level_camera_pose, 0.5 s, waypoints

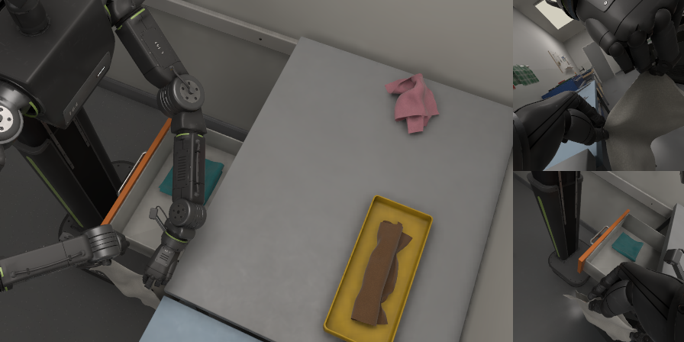R -379 1252 432, -37 89 -28, 29 40 87, 0, tips 11 30 105, 20 41 105, 6 42 105, -9 36 47, -18 35 43. L -275 1301 385, -36 89 -28, 29 39 87, 0, tips 12 -30 106, 19 -42 105, 6 -42 106, -8 -36 47, -18 -35 43. Base. Camera 2172, -1 88 47, 100 1 0
R405813358463589472529540587000t500500500i500500500m500500500r500500500l500500500 L431825346464589472529539587000t500500500i500500500m500500500r500500500l500500500 B500500500

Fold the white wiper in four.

R408818371463589472528539588000t503514495i499496498m498496497 L435829357464589472529539587000t502485495i499506498m499507496r500501500l500501500
